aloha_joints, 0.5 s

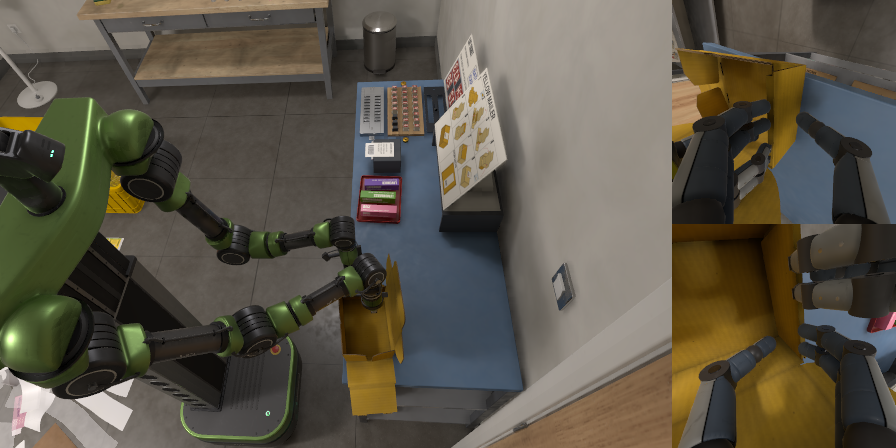R joints -32 38 54 -13 -97 -61, 603 134 884, 2 44 -90, -5 90 44, 24, tips 0 -18 144, 12 23 146, -12 23 146. L joints 1 9 97 -8 -103 -87, 539 174 880, 11 -52 -84, -5 85 -53, 28, tips 0 22 145, 12 -23 146, -12 -22 147. Torso joints 667. Base. Camera 620 -424 2155, -10 54 -83, 100 4 -9
[0.023, 0.163, 1.695, -0.146, -1.799, -1.525, 0.22, 0.000, 0.022, 0.145, 0.012, -0.023, 0.146, -0.012, -0.022, 0.147, -0.557, 0.669, 0.943, -0.235, -1.698, -1.070, 0.19, 0.000, -0.018, 0.144, 0.012, 0.023, 0.146, -0.012, 0.023, 0.146, 0.667, 0.000, 0.000, 0.000]

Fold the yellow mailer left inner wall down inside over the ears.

[0.024, 0.158, 1.682, -0.148, -1.782, -1.523, 0.12, 0.000, 0.022, 0.145, 0.012, -0.020, 0.147, -0.012, -0.020, 0.146, -0.542, 0.635, 1.076, -0.273, -1.796, -1.108, 0.13, 0.000, -0.015, 0.144, 0.012, 0.018, 0.145, -0.012, 0.017, 0.146, 0.667, 0.000, 0.000, 0.000]
